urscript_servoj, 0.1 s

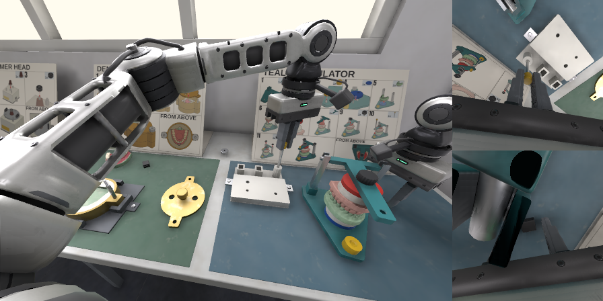R joints 98 40 -94 84 96 -92 -90, 509 -209 22, 0 0 -100, 71 70 0, 44. L joints 107 14 -89 73 104 -100 -73, 485 36 118, 0 1 -100, -72 70 1, 13. Torso joints 236. Base. Camera 121 36 327, 75 33 -57, 40 -91 0
servoj([1.7125, 0.6911, -1.6474, 1.4708, 1.6786, -1.5974, -1.5703]) # right
rq_move(152) # right
servoj([1.8667, 0.2397, -1.5539, 1.2824, 1.8222, -1.7403, -1.2760]) # left
rq_move(225) # left
set_torso([0.236])
set_base([0.000, 0.000, 0.0000])

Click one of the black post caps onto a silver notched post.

servoj([1.6969, 0.6933, -1.6504, 1.4753, 1.6669, -1.5820, -1.5689]) # right
servoj([1.8644, 0.2432, -1.5533, 1.2869, 1.8210, -1.7362, -1.2746]) # left
rq_move(254) # left
set_base([0.000, 0.000, 0.0001])
